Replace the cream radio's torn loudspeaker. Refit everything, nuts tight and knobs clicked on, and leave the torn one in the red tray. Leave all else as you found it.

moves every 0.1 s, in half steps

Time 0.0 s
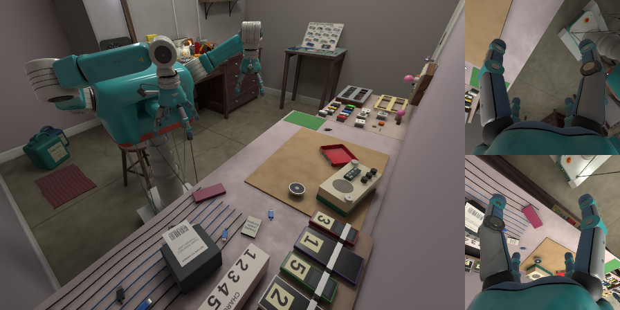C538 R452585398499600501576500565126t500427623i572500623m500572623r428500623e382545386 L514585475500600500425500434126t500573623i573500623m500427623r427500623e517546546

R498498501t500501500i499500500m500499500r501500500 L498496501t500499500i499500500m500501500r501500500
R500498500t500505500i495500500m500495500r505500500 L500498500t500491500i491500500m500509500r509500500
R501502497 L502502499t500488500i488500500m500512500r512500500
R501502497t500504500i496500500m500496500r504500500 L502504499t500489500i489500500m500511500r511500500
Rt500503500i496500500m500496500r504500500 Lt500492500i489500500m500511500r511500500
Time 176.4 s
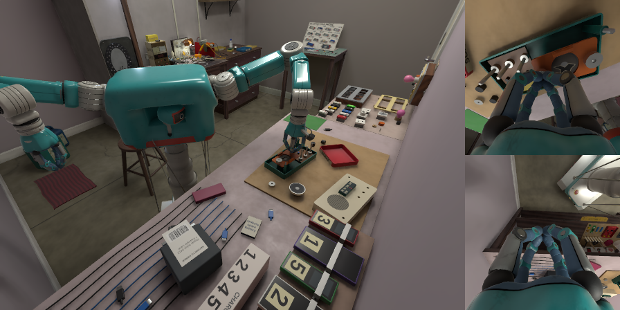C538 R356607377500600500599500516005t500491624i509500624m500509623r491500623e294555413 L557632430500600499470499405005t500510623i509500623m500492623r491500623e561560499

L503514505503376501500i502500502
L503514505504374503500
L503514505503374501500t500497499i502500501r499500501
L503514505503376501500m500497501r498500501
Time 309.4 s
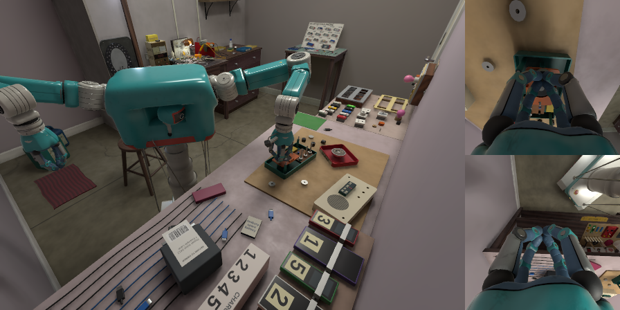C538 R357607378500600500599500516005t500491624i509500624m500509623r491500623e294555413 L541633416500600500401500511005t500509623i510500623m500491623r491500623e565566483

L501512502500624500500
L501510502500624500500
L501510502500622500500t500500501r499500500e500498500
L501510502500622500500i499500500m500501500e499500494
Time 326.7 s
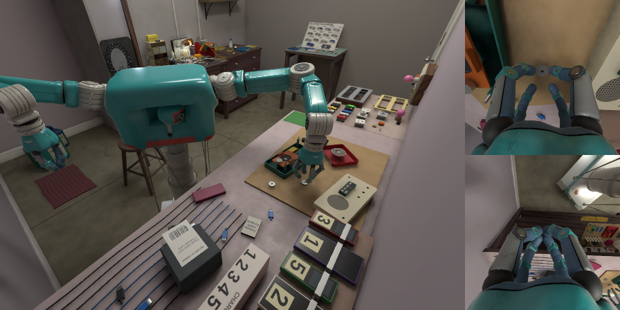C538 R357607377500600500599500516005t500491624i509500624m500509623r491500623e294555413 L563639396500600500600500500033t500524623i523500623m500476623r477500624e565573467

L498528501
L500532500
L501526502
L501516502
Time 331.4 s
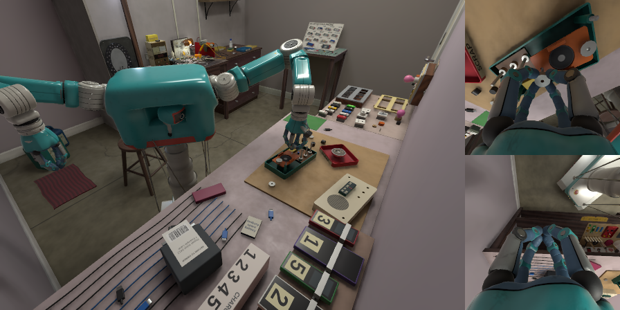C538 R357607377500600500599500516005t500491624i509500624m500509623r491500623e294555413 L557629429500600500444500417017t500516622i516500622m500485623r485500623e560557500

L498522501
L499518503
L499512503
L500508500
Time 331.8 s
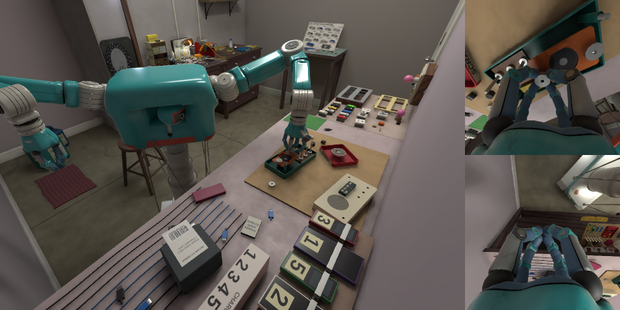C538 R357607377500600500599500516005t500491624i509500624m500509623r491500623e294555413 L557633429500600500444500417017t500516622i516500622m500485623r485500623e561558499

L500508500
L500508500
hold
L500500500
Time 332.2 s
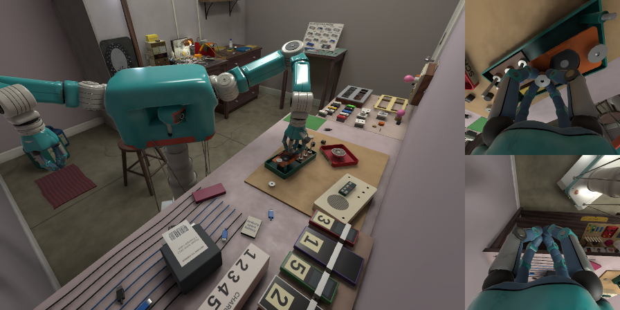C538 R357607377500600500599500516005t500491624i509500624m500509623r491500623e294555413 L557635429500600500444500417017t500516622i516500622m500485623r485500623e561559498

hold
hold
hold
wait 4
L500502500500536500500
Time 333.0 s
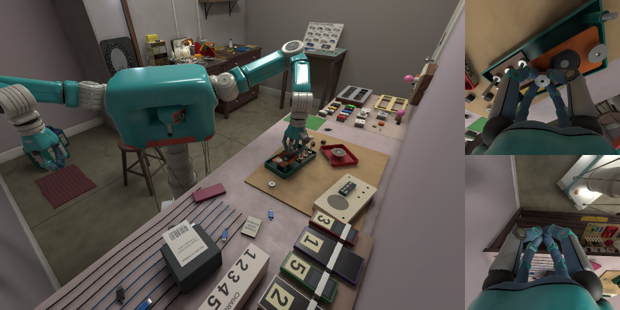C538 R357607377500600500599500516005t500491624i509500624m500509623r491500623e294555413 L557635429500600500444500417017t500516622i516500622m500485623r485500623e561559498

L500506500500574500500
L499504498500588500500
L499504498500582500500
L500504500498552501500
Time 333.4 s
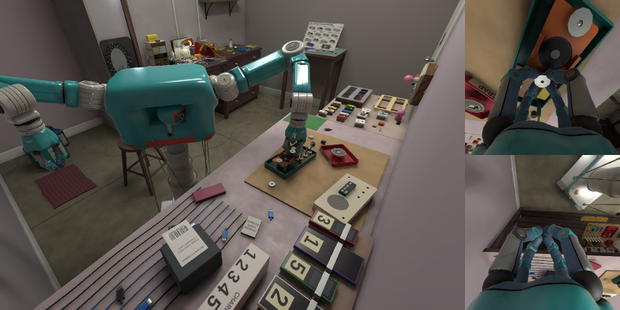C538 R357607378500600500599500516005t500491624i509500624m500509623r491500623e294555413 L557635429500600500406500465017t500516622i516500622m500485622r485500623e561559497

L500502500498520501500
L499502498500504500500
hold
hold
Lt500491496i487500494m500514493r515500493
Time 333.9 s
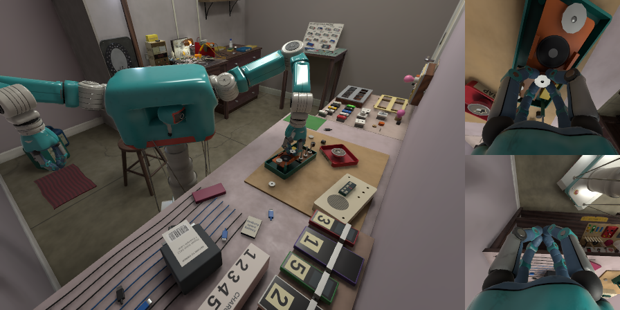C538 R357607378500600500599500516005t500491624i509500624m500509623r491500623e294555413 L557635429500600500405500469017t500516622i516500622m500485622r485500623e561559498

L499500498500496500500t500497499i495500498m500505498r505500498
L499498498500492500500t500501500i501500500m500499500r499500500
L499496498500486500500t500502500i502500500m500498500r498500500
L500490500498464501500t500503500i503500500m500497500r497500500
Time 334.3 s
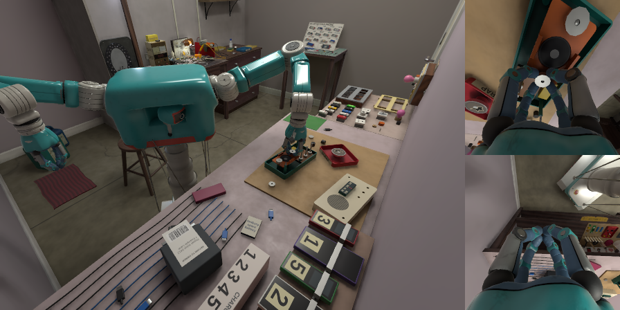C538 R357607377500600500599500516005t500491624i509500624m500509623r491500623e294555413 L557635429500600500408500461022t500518623i518500622m500482623r482500624e561559497

L500484500498440501500t500504500i504500500m500496500r497500500
L500480500500428500500t500504500i504500500m500495500r495500499
L501480502501432502500t500503500i504500500r495500499
L499488503501456502500t500502500r497500500
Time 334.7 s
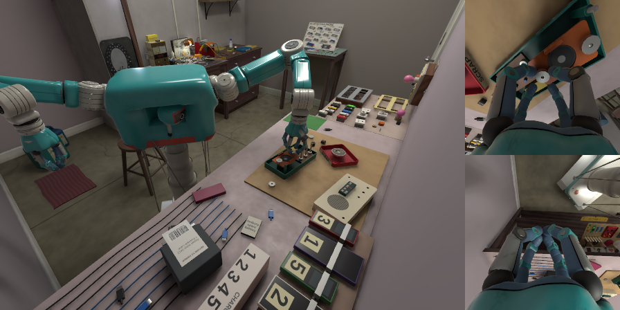C538 R357607377500600500599500516005t500491624i509500624m500509623r491500623e294555413 L557631429500600500436500423031t500522623i522500622m500478623r477500623e561558498

hold
hold
Li501500501
L500498500500498500500t500496500i497500501m500504500r504500500
L500496500500480500500t500489500i489500500m500512500r512500500
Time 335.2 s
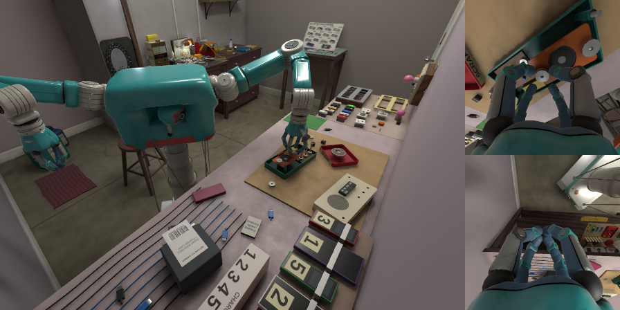C538 R357607377500600500599500516005t500491624i509500624m500509623r491500623e294555413 L557631429500600500439500420031t500522623i523500623m500477623r477500623e561558498

L501496502500462500500t500489500i488500500m500512500r512500500
L501498502500454500500t500495499i493500498m500506498r507500498
L499498503500454500500t500487493i480500489m500520489r520500488
L498498501500454500500t500497499i496500498m500504498r504500498
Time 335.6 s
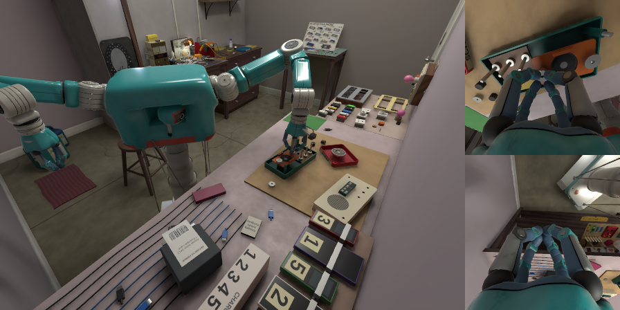C538 R357607377500600500599500516005t500491624i509500624m500509623r491500623e294555413 L557631429500600500467500406006t500510621i510500621m500491621r491500621e560558499

L500498500500452500500t500489494i483500490m500517490r517500490
L500498500500452500500t500496498i492500496m500508496r508500496
L500498500500454500500t500502502i503500503m500497503r497500503
L499498503500454500500t500503502i503500502m500498502r497500502
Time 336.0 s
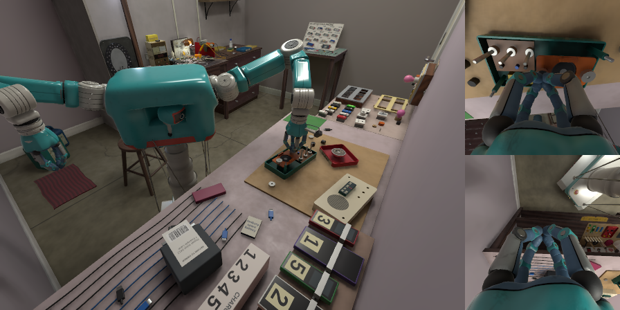C538 R357607377500600500599500516005t500491624i509500624m500509623r491500623e294555413 L557631429500600500501500400002t500508621i507500620m500492621r493500620e560557498

L499498503500452500500t500500501i500500501m500501500r500500501
L500498500500452500500t500497499i496500498m500505498r504500498
L500500500500456500500t500486491i480500487m500521486r520500487
L500508500500474500500t500496499i495500498m500505498r505500498
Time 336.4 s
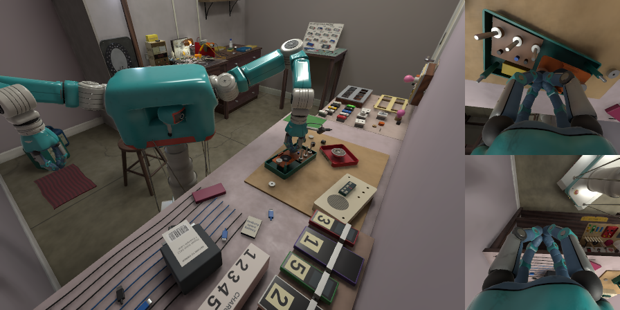C538 R357607377500600500599500516005t500491624i509500624m500509623r491500623e294555413 L557632429500600500536500407001t500507621i506500621m500493621r494500621e560557498

L498516501500498500500t500500501i499500500m500501499r501500500
L499512503500546500500t500500501
L499510503500592500500i499500500m500501500r501500500
L499510503502614499500t500495498i492500496m500509496r508500496
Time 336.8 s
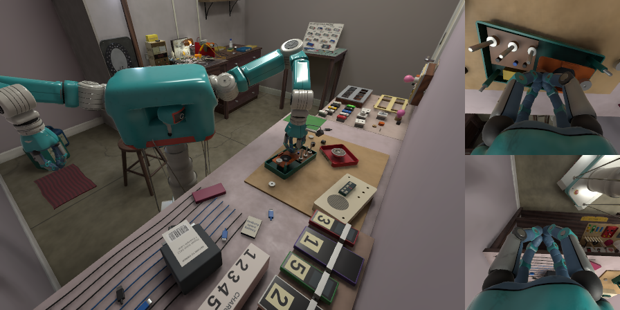C538 R357607378500600500599500516005t500491624i509500624m500509623r491500623e294555413 L557633429500600499507499400001t500507622i507500621m500492621r493500621e560557498

L501510502502620499500t500491495i485500491m500516491r515500491
L501510502502620499500t500490494i484500490m500517490r516500490
L502510504502620499500t500491495i486500491m500515491r514500491
L502508504502620499500t500492495i487500492m500513492r513500492
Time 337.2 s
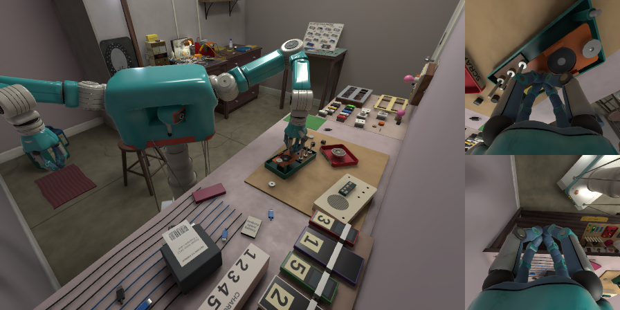C538 R357607377500600500599500516005t500491624i509500624m500509623r491500623e294555413 L557633429501600499428500430000t500506621i506500621m500494621r494500621e561558498

L502508504502620499500t500493496i488500493m500512493r512500493
L504508503502618499500
L505508504502618499500
L505510504500620500500
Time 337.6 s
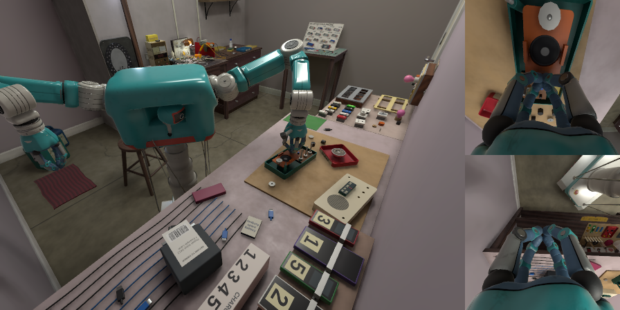C538 R356607378500600500599500516005t500491624i509500624m500509623r491500623e294555413 L557633429500600500400500509000t500507621i506500621m500494621r494500621e561558498

L504510503500620500500m500513492e503508501
L505510502501620497500t500492495i487500492r513500492e504510500
L505510502501620497500
L504510500499618498500t500491495m500514492
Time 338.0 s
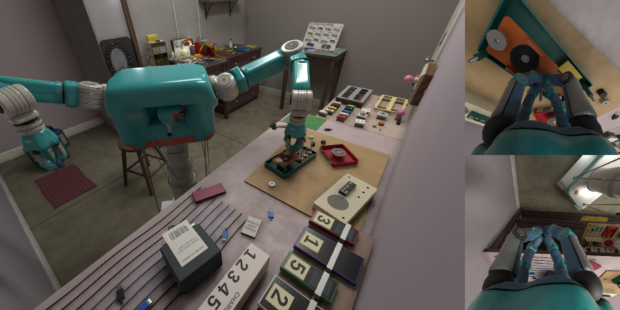C538 R356607378500600500599500516005t500491624i509500624m500509623r491500623e294555413 L557633429500600500443500582000t500507621i506500621m500494621r494500621e561558498

L506506499500610500500t500489494i485500490m500516490r515500490
L505498497500572500500i483500489m500517489r517500489
L505488497499520498500
L502486499500456500500i484500490r516500490
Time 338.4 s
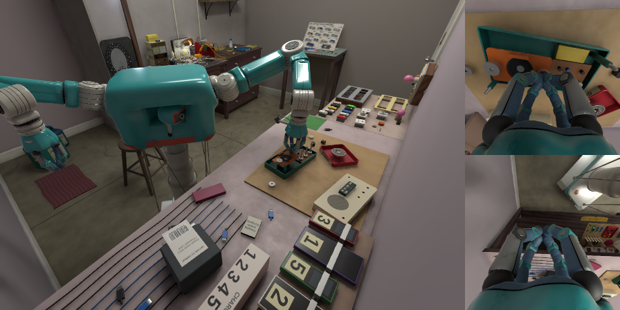C538 R357607377500600500599500516005t500491624i509500624m500509623r491500623e294555413 L557632429500600500490500599000t500507621i506500621m500494621r494500621e561558498

L499490503500406500500t500503502i504500502m500497502r496500502
L501498502500384500500
L500498500500380500500t500502501
L498498501501380502500i501500501r499500501
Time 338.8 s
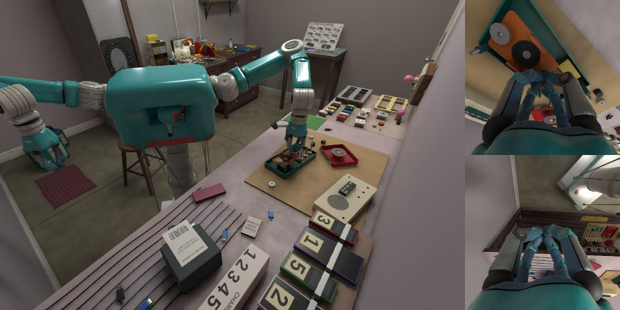C538 R357607377500600500599500516005t500491624i509500624m500509623r491500623e294555413 L557631429500600500423500564005t500510623i509500623m500491623r491500623e560558498

L499498503500380500500
L501498502500378500500
L500498500500378500500
L500496500500378500500
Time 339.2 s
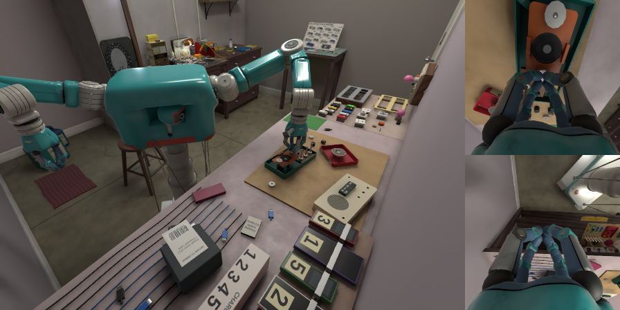C538 R357607377500600500599500516005t500491624i509500624m500509623r491500623e294555413 L557631429500600500402500480005t500509623i510500623m500491623r490500623e560557498

L499498503501378502500
L501498502500378500500
L500498500500380500500e503506501
L498498501500380500500
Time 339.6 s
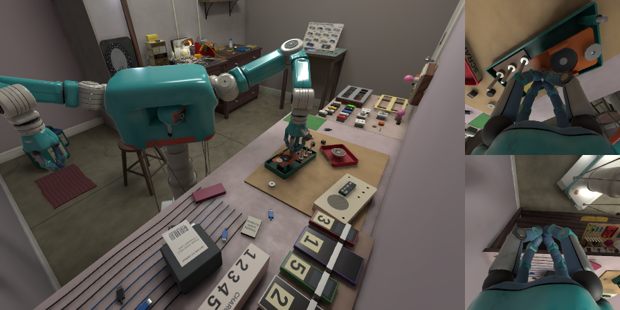C538 R357607377500600500599500516005t500491624i509500624m500509623r491500623e294555413 L557631429500600500455500411005t500509623i510500623m500491623r490500623e560558498

L498498501500378500500
L501498502500378500500
L500496500500380500500
L501498502501380502500
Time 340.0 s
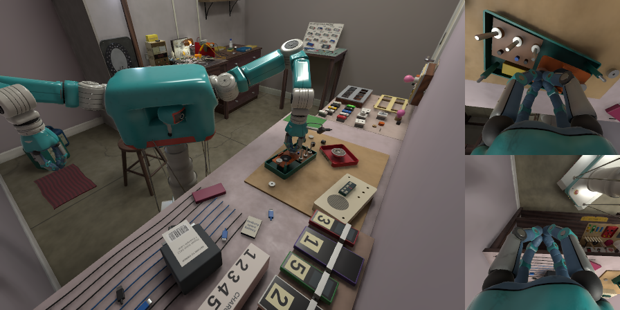C538 R357607377500600500599500516005t500491624i509500624m500509623r491500623e294555413 L557631429500600500542500409005t500509623i510500623m500491623r490500623e560557498

L499500503501378502500
L500498500500378500500
L500496500500378500500
L500496500500378500500
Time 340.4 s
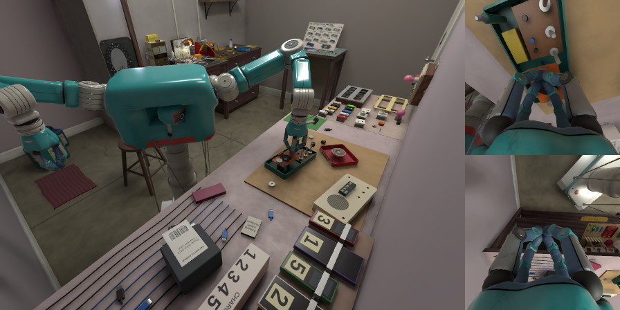C538 R357607377500600500599500516005t500491624i509500624m500509623r491500623e294555413 L557631429500600500597500476005t500509623i510500623m500491623r490500623e560557498

L498498501500378500500
L499498503500380500500
L501498502501380502500
L500498500501378502500
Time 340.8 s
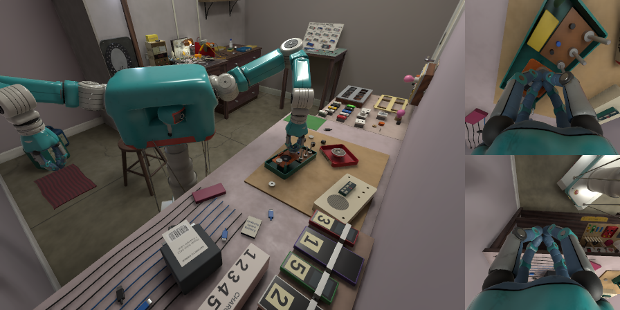C538 R357607377500600500599500516005t500491624i509500624m500509623r491500623e294555413 L557631429500600500579500561005t500509623i510500623m500491623r490500623e560557498

L500498500500386500500e503506501
L500498500500428500500
L498498501
L499498503500496500500
